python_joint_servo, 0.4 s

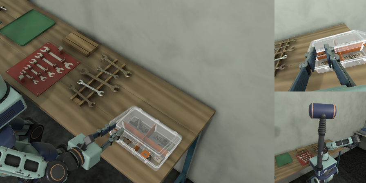R joints 137 62 50 108 36 46 -131, 224 -460 942, 93 0 -36, 1 -100 1, 26. Torso joints 347. Base. Camera -140 -866 1851, 48 40 -79, 64 -77 0
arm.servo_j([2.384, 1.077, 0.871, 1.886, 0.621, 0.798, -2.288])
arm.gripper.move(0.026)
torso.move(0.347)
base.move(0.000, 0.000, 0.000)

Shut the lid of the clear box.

arm.servo_j([2.389, 1.211, 0.825, 1.829, 0.586, 0.819, -2.363])
arm.gripper.move(0.022)
